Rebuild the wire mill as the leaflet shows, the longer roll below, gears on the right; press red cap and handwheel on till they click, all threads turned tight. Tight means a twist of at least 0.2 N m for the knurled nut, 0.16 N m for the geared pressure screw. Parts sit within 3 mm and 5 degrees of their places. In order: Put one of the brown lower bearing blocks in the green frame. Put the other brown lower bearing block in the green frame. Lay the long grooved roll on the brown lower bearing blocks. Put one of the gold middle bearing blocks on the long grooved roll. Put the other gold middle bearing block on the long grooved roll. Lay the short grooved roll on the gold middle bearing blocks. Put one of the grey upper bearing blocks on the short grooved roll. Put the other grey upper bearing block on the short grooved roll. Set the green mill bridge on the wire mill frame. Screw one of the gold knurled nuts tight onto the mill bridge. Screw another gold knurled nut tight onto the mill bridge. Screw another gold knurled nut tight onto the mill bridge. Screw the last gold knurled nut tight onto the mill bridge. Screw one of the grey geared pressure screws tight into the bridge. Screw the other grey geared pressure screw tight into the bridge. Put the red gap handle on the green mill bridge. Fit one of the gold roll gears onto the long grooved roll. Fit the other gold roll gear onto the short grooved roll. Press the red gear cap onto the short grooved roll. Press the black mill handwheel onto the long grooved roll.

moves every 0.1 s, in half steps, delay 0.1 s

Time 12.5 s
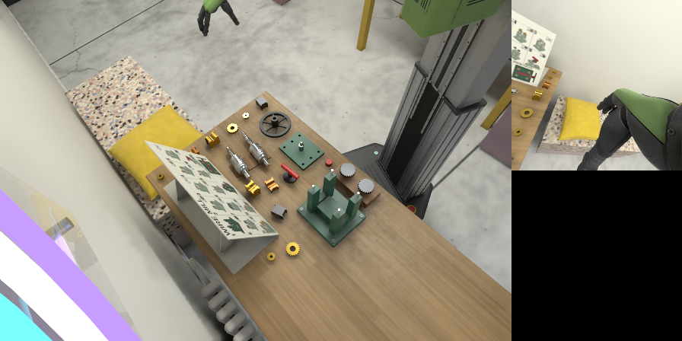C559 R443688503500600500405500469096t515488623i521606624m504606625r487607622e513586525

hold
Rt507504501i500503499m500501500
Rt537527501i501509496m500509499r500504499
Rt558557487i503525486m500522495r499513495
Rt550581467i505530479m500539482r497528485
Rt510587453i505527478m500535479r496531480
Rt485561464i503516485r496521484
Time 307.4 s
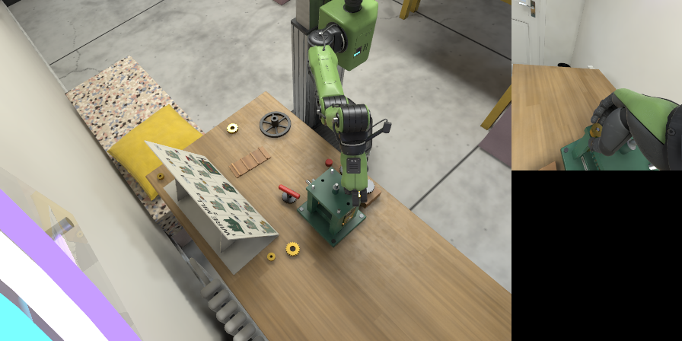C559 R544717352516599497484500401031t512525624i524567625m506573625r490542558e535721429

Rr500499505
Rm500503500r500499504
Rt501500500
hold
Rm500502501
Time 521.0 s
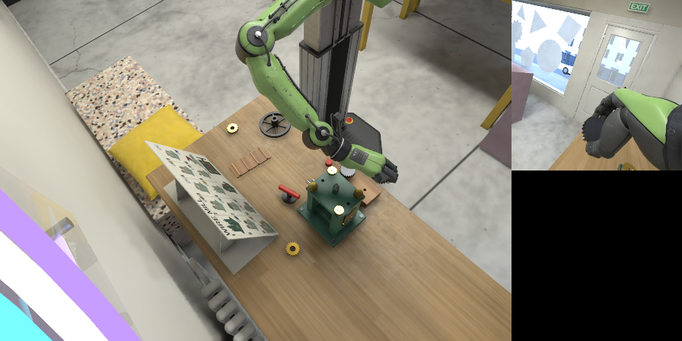C559 R559711363549587496570458443041t513519624i524575625m507575625r490543555e479644424

hold
Rt503520496m500491497
hold
hold
hold
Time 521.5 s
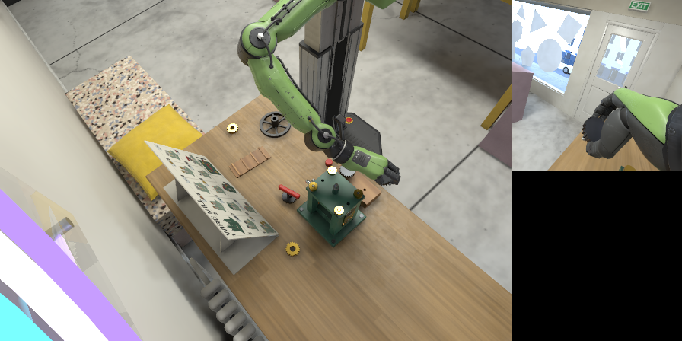C559 R560712361549587496571458443041t513519624i524574625m507575625r490543555e480644423

hold
hold
Rt504521496
R499490503e500492500
R500478500e500480500
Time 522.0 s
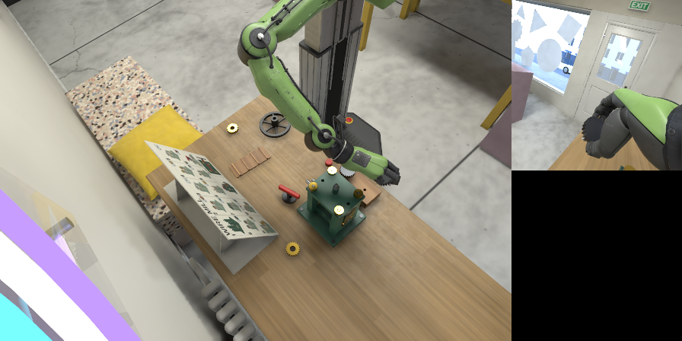C559 R560712361548587496571459443041t514518624i524574625m507575625r490543555e480644423

R502468499e500468500
R501466502e500468500
R499476503e500478500
hold
hold
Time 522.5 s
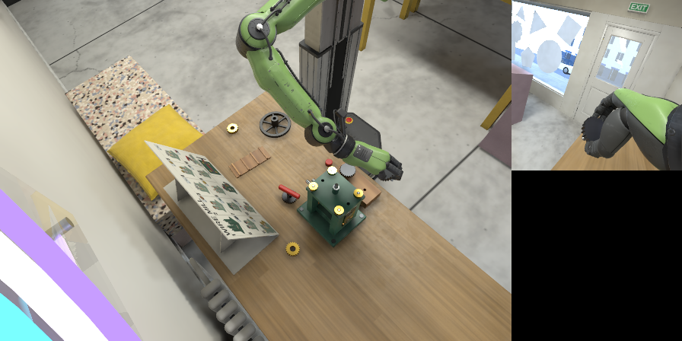C559 R560705361548587497571458443041t515518624i524575625m507575625r490543555e480638423

R502500499
hold
hold
R493484492498492504500
R482470481496484509500
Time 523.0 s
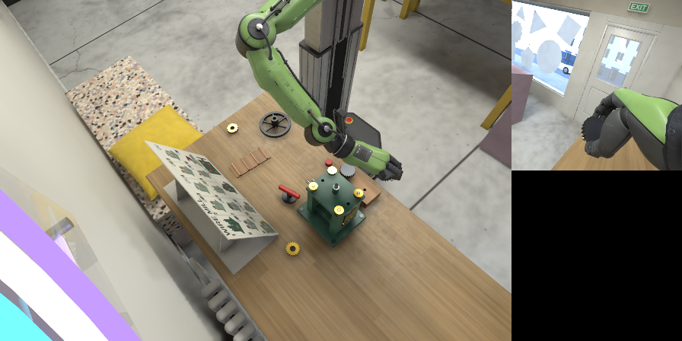C559 R560705361548587497571459443041t515518624i524575625m507575625r490543555e480638423

R466456465496476516500
R453448455493470525500
R442458455494470534500
R436478461495472540500
R440500468496474541500
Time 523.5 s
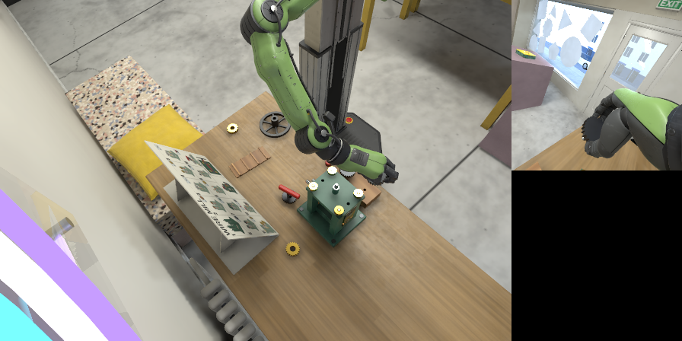C559 R549696352532595501588471462041t515518624i524575625m507575625r490543555e488620415

R450514474495476540500
R463520480496482533500
R475516485494488522500
R486508492
hold
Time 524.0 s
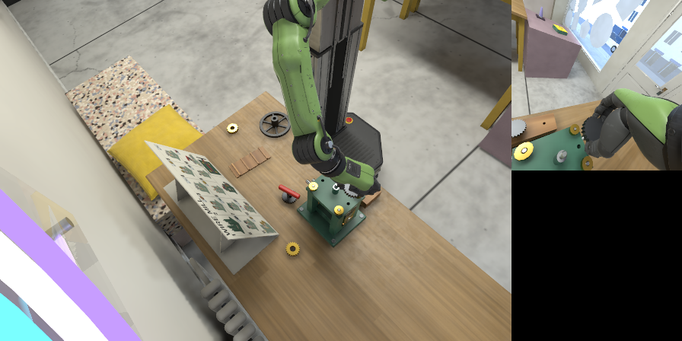C559 R536698346502600501598498480041t516518624i524575625m507575625r490543555e501612407

R500500500499500503500
hold
R502498499t501521495m500492498
hold
hold
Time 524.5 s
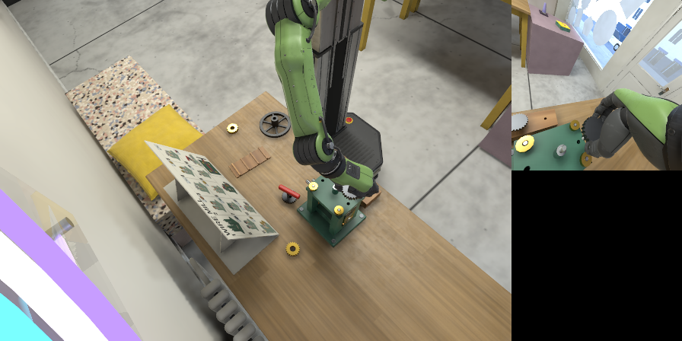C559 R536699345500600500598500481041t515518624i524575625m507575625r490543555e502612407

hold
hold
hold
R500506500500508500500
R500516500503514501500
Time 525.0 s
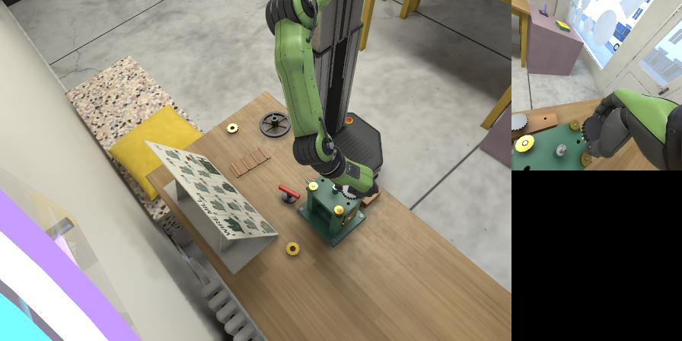C559 R535699345500600500598500480041t515519624i524575625m507575625r490543555e502612407

R501518502503516501500
R501518502501516502500
R500514500500512500500
R500508500500508500500
R500506500500506500500
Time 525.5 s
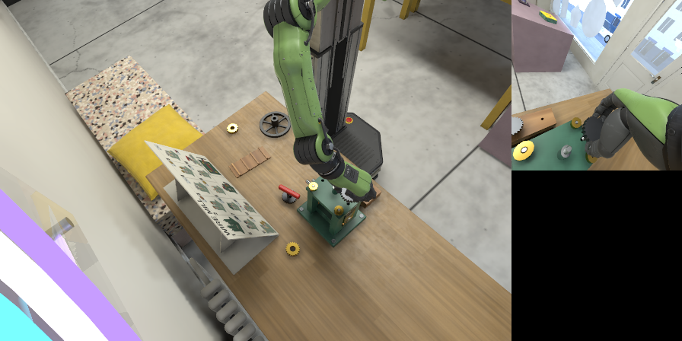C559 R535704345500600502595501468041t515519624i524575625m507575625r490543555e501613407

R501506502500506500500
R501504502
hold
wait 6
R502500499498502501500
R502502499
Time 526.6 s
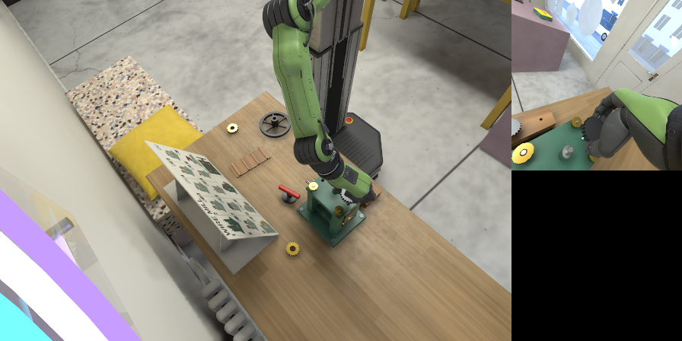C559 R535705345500600502594501465041t515519624i524575625m507575625r490543555e500614407

R502502499500504500500
R501504502500504500500
R501506502500506500500
R500508500500508500500
R500508500500508500500
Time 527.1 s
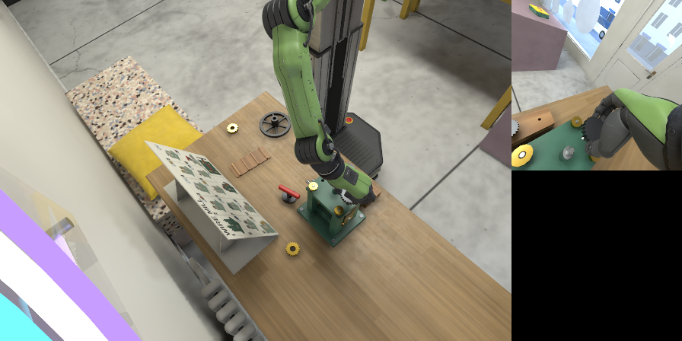C559 R536706345499600501592501461041t515519624i524575626m507575625r490543555e500614407

R500506500500508500500
R500506500500508500500
R501508502500508500500
R501508502498508501500
R501506502500506500500
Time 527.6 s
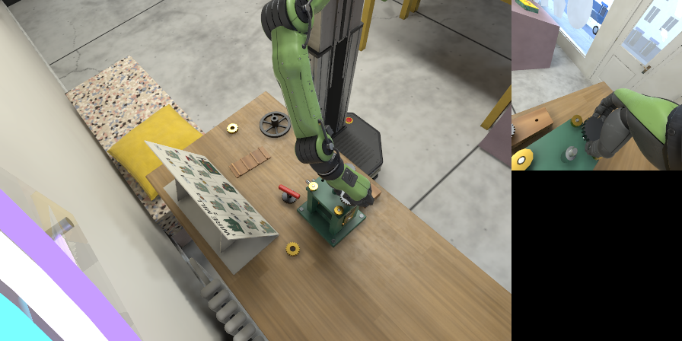C559 R535709345499600501589501454041t515519624i524575626m507575625r490543555e499615407

R500502500
hold
R501498502
hold
hold
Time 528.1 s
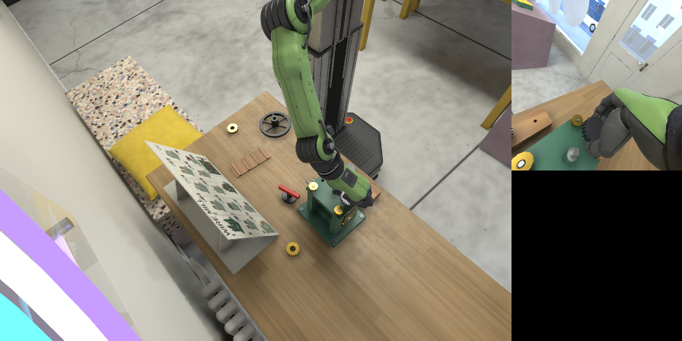C559 R536710345500600501588501452041t515519624i524575626m507575625r490543555e499615408

hold
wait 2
R504500500497500502500t501511498i499493499m500495499
R510500497495502503500t500501500i500499500m500499500
R515498494495504503500t500499500i500502500m500502500
R521500492496504505500t500499500i500504500m500504500
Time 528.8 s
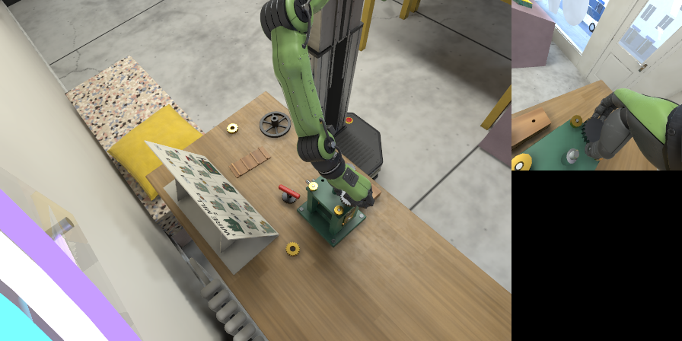C559 R536709345498600499587501451046t514514625i524574626m507575625r490543555e500615407

R529500502499500503500t501500500i500505500m500505500
R534500515502498499500t501500500i500507500m500506500r500499502
R542498513500500500500t503505500i500505500r500499505
R547498501497504506500t502509500m499502500r500499506
R542498485496506514500t500511500r500499505
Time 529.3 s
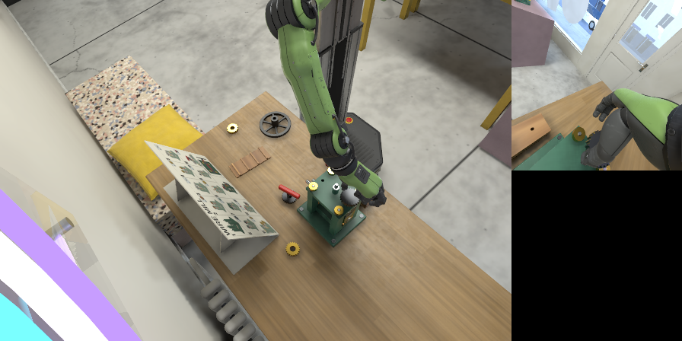C559 R544710346497600499587502450064t517503624i524582626m507582625r490542559e502613406

R533498469497508518500t498512500r500499505
R518500459495508519500t495510500r500499504
R503500457496506516500t493507499r500499503
R484500461497504511500t492502499
R470500471497502506500t495498500r500500501
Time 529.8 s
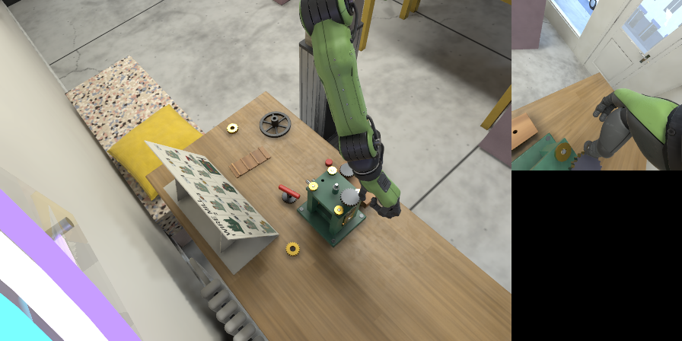C559 R549709338482598497582513445048t516519624i524583625m506582625r490540565e518608401

R462500487497500499500t496494500
R458502503499498494500t497491501
R458502520500496488500t500486501
R463502533503494485500t503483502
R479502544505492481500t507484501
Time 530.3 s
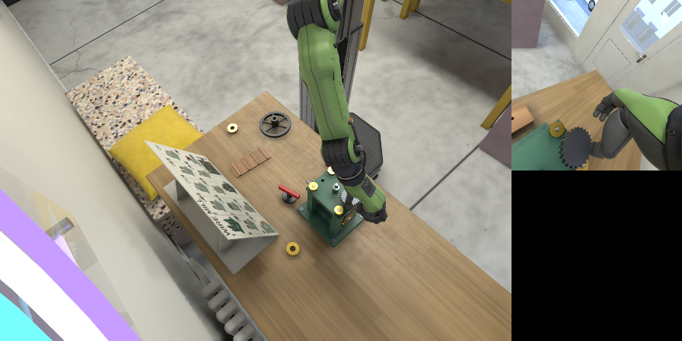C559 R540709336486599495583509446048t506519623i524583625m506582625r490540566e512611402

R498502548506492483500t511489501
R518500538506492487500t510496501
R532498528505496493500t506500501
R539500512500500500500t502504500
R539500500497504506500t499507500
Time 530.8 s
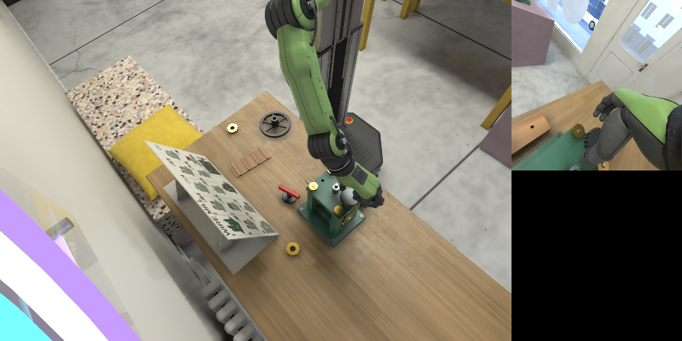C559 R542710346497600499587502451064t518503625i524583625m506582625r490540566e502613407

R536500486496506514500t497509500
R532498472497508518500t496509500
R521500460497508518500t494510500
R503500454497506515500t492508499
R483500459497504511500t490504499
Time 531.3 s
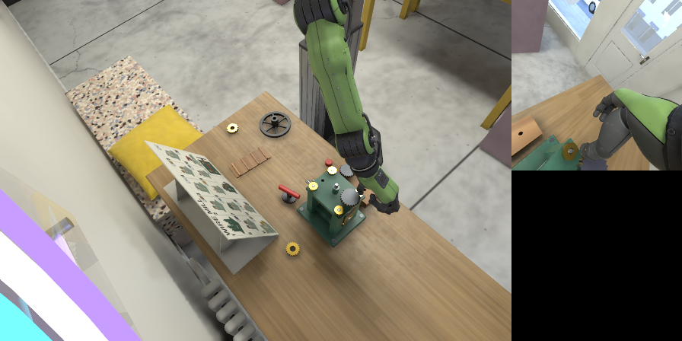C559 R550710341484599497583512445053t521514625i524583625m506582625r490540566e516608401

R467500471497502506500t492499499
R458500487497500499500t495495500
R454500504500498496500t497492501
R458500520501494490500t499487501
R465502532503492485500t503485502
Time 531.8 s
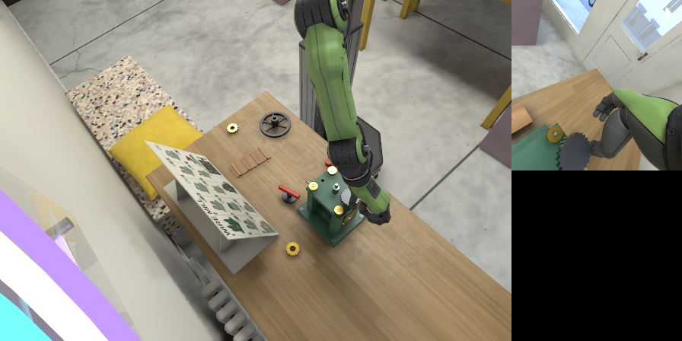C559 R542709335482598495582512445046t508522623i524583625m506582625r490540566e516610401

R478502543503492482500t507485501
R497502546505492481500t511490501
R516500539505494485500t511496501
R530500529505496493500t508501501
R539500512503500501500t505503500
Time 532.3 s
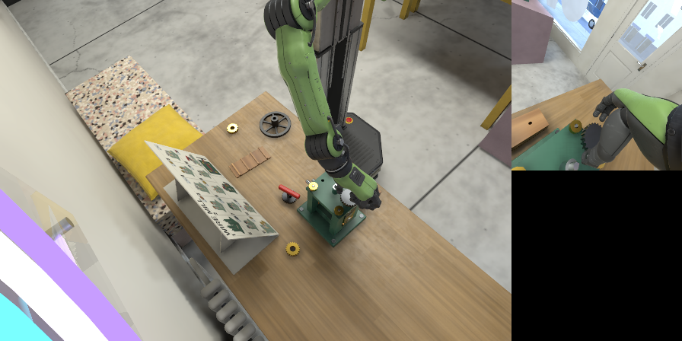C559 R540710345497600498587502451064t516503624i524583625m506582625r490540566e502613407

R541500499498504508500t502505500
R536500486496506514500t499507500
R529498474496508516500t496508500
R517500462496508516500t495508500
R503500457497506515500t493507500
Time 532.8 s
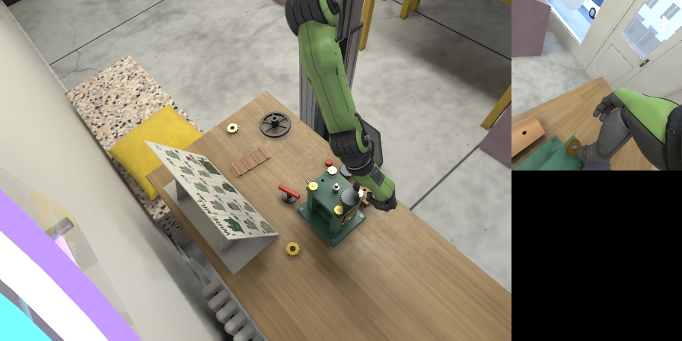C559 R549710343487599497584509446059t522509624i524583625m506582625r490540566e512609403

R484500461497504511500t490504500
R469500470497502506500t488499500
R457500486498500501500t490495500
R451500503500498496500t493491500
R455500519501496490500t497487500
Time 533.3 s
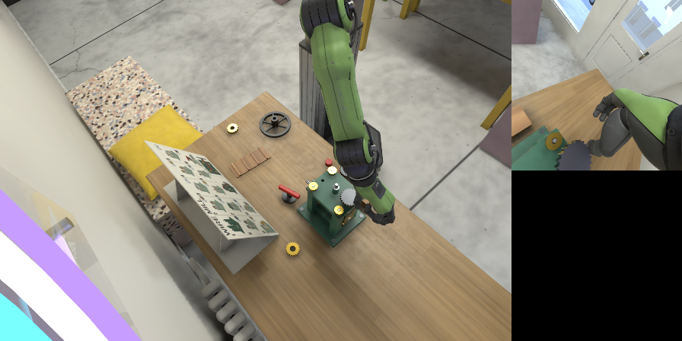C559 R544710335481598495582513444045t510523623i524583625m506582625r490540566e518610400

R463502533503494485500t502485501
R478502543503492482500t506487501
R497502546505492481500t510491501
R515500538505494485500t510497500
R528500528505496493500t508501500
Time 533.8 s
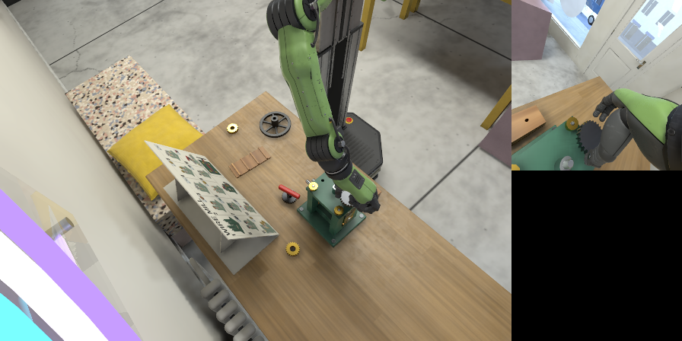C559 R539710344496600497586502450064t513503624i524583625m506582625r490540566e502613406

R539500515501500502500t505504500
R544498500498502508500t502506500
R538498485496506514500t500507500
R530500471498508517500t497508500
R517500462498508517500t495509500
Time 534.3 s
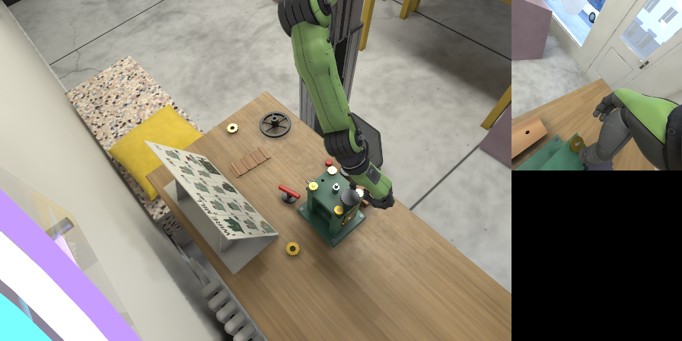C559 R548710345490599497585507448062t521506624i524583625m506582625r490540566e509610404

R504500459496506514500t493507500
R496500470496502509500t491504500
Rt490500500
Rt494498501
Rt495495501
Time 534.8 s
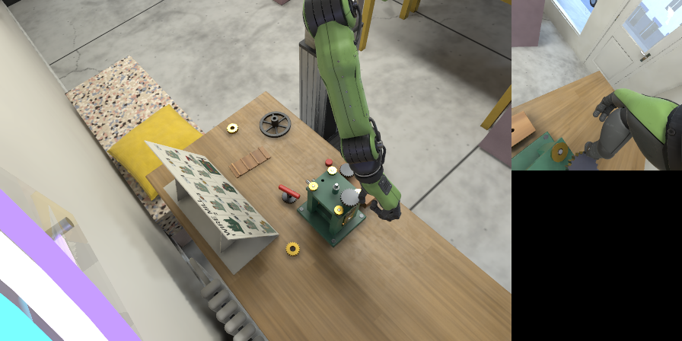C559 R549710338481598496582514445050t515518624i524583625m506582625r490540566e520608400

R496500500t497493501
R485502490498502501500t498491500
R469502483499502503500t499490500
R457502490500500500500t499489500
R453502502500498496500t498485500
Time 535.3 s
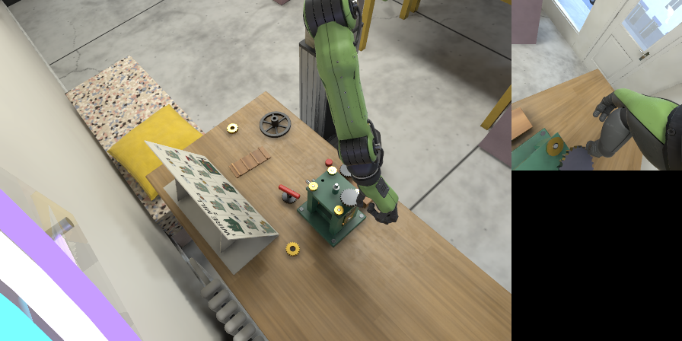C559 R546710335480598496581514444047t513521624i524583625m506582625r490540566e520609400

R455500522500496488500t501483500
R464502537503494485500t505483500
R479502544505492481500t509488500
R499500542505492481500t510495500
R516500532504494486500t504503500
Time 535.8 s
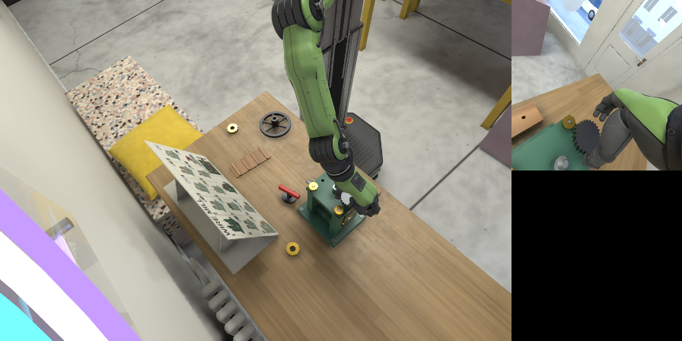C559 R538710342492600496585505448065t514502624i524583625m506582625r490540566e506612405

R528500525505496493500t500508500
R536500514503500501500t499509501
R539498500498504508500t499510501
R539498484496506514500t498511501
R533500469497508518500t496512500
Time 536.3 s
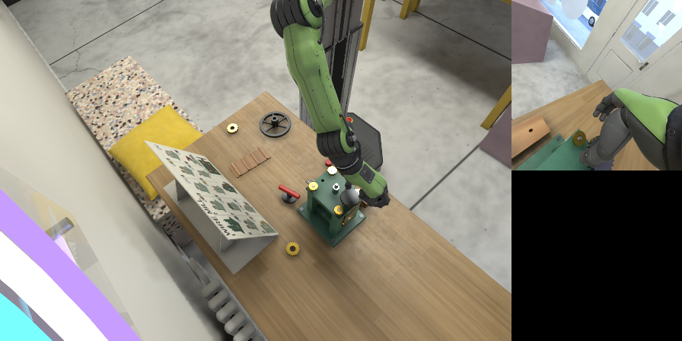C559 R546710346493600498586505449062t519505625i524583625m506582625r490540566e505611405

R520500458497508518500t494511499
R503500454496506516500t492508499
R483500459497504511500t491502499
R468500472497502506500t495498500
R461500488498500501500t497495500
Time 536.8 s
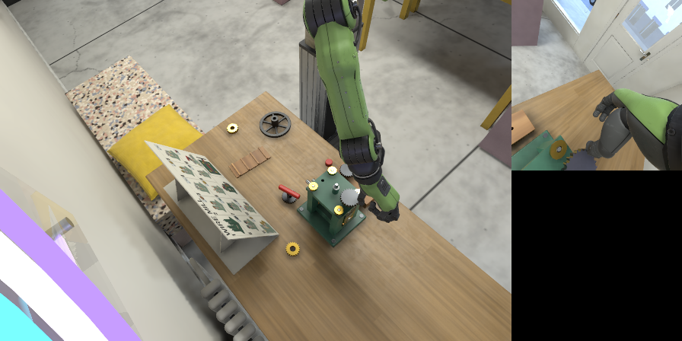C559 R548710336480598496581515444047t513520624i524583625m506582625r490540566e520609400

R458500503498498497500t498491501
R460500519498496489500t500487501
R465502534503494485500t503485501
R479502544505492481500t507485501
R498502545505492481500t511490501
